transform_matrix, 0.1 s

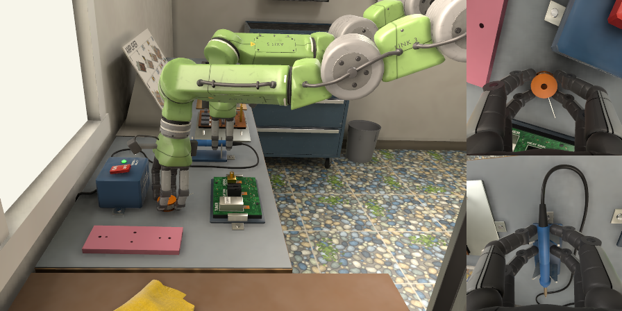R 559 14 47, 6 -14 -99, -40 90 -16, 16, tips 18 -17 146, 18 16 147, -18 16 147, -18 -17 146. L 567 289 18, 10 10 -99, 69 -72 0, 25, tips 18 21 146, 18 -20 147, -18 -21 147, -18 20 147. Base. Camera 189 892 453, 32 -85 -42, -93 -37 4
right matrix: -0.914 -0.401 0.061 0.559 -0.406 0.903 -0.143 0.014 0.002 -0.155 -0.988 0.047; gripper: 0.016; thumb: 0.018 -0.017 0.146; index: 0.018 0.016 0.147; middle: -0.018 0.016 0.147; ring: -0.018 -0.017 0.146
left matrix: 0.713 0.694 0.100 0.567 0.686 -0.720 0.100 0.289 0.141 -0.002 -0.990 0.018; gripper: 0.025; thumb: 0.018 0.021 0.146; index: 0.018 -0.020 0.147; middle: -0.018 -0.021 0.147; ring: -0.018 0.020 0.147
base: 0.000 0.000 0.000

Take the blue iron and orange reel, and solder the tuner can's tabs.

right matrix: -0.914 -0.401 0.061 0.560 -0.406 0.903 -0.143 0.014 0.002 -0.155 -0.988 0.047; thumb: 0.018 -0.016 0.146; index: 0.018 0.014 0.146; middle: -0.018 0.014 0.146; ring: -0.018 -0.015 0.147
left matrix: 0.713 0.694 0.101 0.567 0.687 -0.720 0.099 0.288 0.142 -0.002 -0.990 0.018; gripper: 0.018; thumb: 0.018 0.017 0.146; index: 0.018 -0.017 0.147; middle: -0.018 -0.015 0.147; ring: -0.018 0.017 0.147
